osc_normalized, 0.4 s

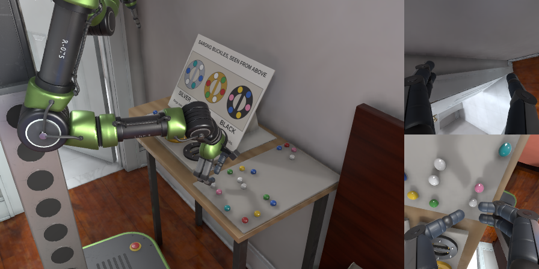R 320 -220 37, 0 0 -100, -89 -46 0, 22, tips 0 -20 130, 12 19 131, -12 19 131. L 452 762 259, 42 63 -66, -16 -66 -73, 126, tips 0 75 145, 12 -74 147, -12 -74 147. Base. Camera -102 -991 749, 38 75 -54, 89 -45 -1

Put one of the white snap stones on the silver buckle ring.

[-0.001, -0.005, -0.029, 0.005, 0.003, -0.002, 0.65, 0.000, 0.000, 0.000, 0.000, 0.000, 0.000, 0.000, 0.000, 0.000, 0.000, 0.000, 0.000, 0.000, 0.000, 0.000, -1.00, 0.000, 0.000, 0.000, 0.000, 0.000, 0.000, 0.000, 0.000, 0.000, 0.000, 0.000, 0.000]
